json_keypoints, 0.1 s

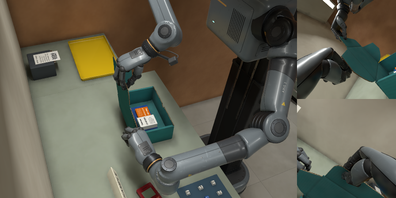R 559 65 290, 21 -2 -98, 97 -9 21, 0, tips 17 38 122, 24 51 124, 6 52 124, -13 42 57. L 583 168 151, 18 -80 -58, -13 56 -82, 0, tips 16 -46 122, 24 -52 125, 6 -48 123, -14 -43 57. Base. Camera 837 774 979, -33 -63 -70, -91 42 5
{"right": {"points": [533.9, 67.8, 407.7, 549.6, 65.9, 288.3, 569.1, 64.1, 292.6], "thumb": [16.6, 38.5, 122.4], "index": [23.8, 51.2, 124.4], "middle": [5.6, 51.5, 124.0], "ring": [-13.5, 42.2, 56.9]}, "left": {"points": [562.0, 263.3, 220.0, 582.2, 173.2, 142.7, 584.7, 161.9, 159.1], "thumb": [16.0, -45.6, 121.9], "index": [23.9, -51.6, 124.9], "middle": [5.6, -48.0, 122.8], "ring": [-13.5, -42.6, 57.0]}, "base": [0.0, 0.0, 0.000]}

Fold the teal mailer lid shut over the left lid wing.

{"right": {"points": [533.2, 68.3, 404.1, 548.7, 66.2, 284.7, 568.2, 64.4, 288.9], "thumb": [22.5, 74.5, 102.4], "index": [21.9, 31.1, 114.2], "middle": [5.6, 33.3, 112.2], "ring": [-13.3, 41.5, 57.3]}, "left": {"points": [561.5, 263.5, 219.9, 581.7, 173.3, 142.6, 584.3, 162.1, 159.0], "thumb": [22.1, -76.3, 104.3], "index": [21.9, -31.9, 115.0], "middle": [5.6, -35.0, 114.7], "ring": [-13.4, -42.1, 57.4]}}
